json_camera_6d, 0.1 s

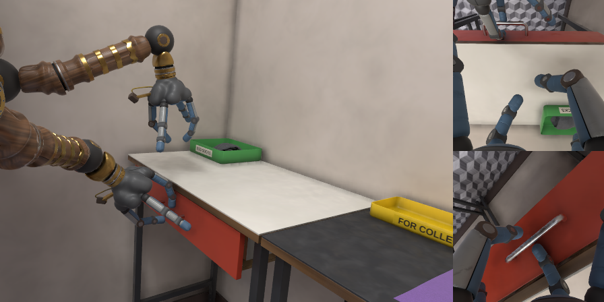R -175 171 1006, 59 56 57, 56 -80 21, 29, tips 0 -26 179, 143 0 160, 0 22 177, -142 0 160. L -152 -43 1066, 12 94 33, -98 6 19, 37, tips 0 28 179, 143 0 160, 0 -28 179, -146 0 158. Base. Camera 1096, 8 -98 -19
{"right": {"position": [-0.175, 0.171, 1.006], "rotation": [-0.577, -0.197, 0.792, 0.560, -0.802, 0.208], "gripper": 0.029, "thumb": [0.000, -0.026, 0.179], "index": [0.143, 0.000, 0.160], "middle": [0.000, 0.022, 0.177], "ring": [-0.142, 0.000, 0.160]}, "left": {"position": [-0.152, -0.043, 1.066], "rotation": [-0.162, 0.343, -0.925, -0.979, 0.061, 0.194], "gripper": 0.037, "thumb": [0.000, 0.028, 0.179], "index": [0.143, 0.000, 0.160], "middle": [0.000, -0.028, 0.179], "ring": [-0.146, 0.000, 0.158]}, "base": [0.000, 0.000, 0.000]}

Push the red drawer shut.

{"right": {"position": [-0.187, 0.159, 0.994], "rotation": [-0.577, -0.197, 0.793, 0.562, -0.800, 0.210], "gripper": 0.040, "thumb": [0.000, -0.027, 0.179], "index": [0.146, 0.000, 0.157], "middle": [-0.001, 0.033, 0.180], "ring": [-0.145, 0.000, 0.158]}, "left": {"position": [-0.152, -0.043, 1.067], "rotation": [-0.162, 0.343, -0.925, -0.979, 0.061, 0.194], "gripper": 0.036, "thumb": [0.000, 0.029, 0.179], "index": [0.147, 0.000, 0.156], "middle": [0.000, -0.028, 0.179], "ring": [-0.146, 0.000, 0.158]}, "base": [0.000, 0.000, 0.000]}
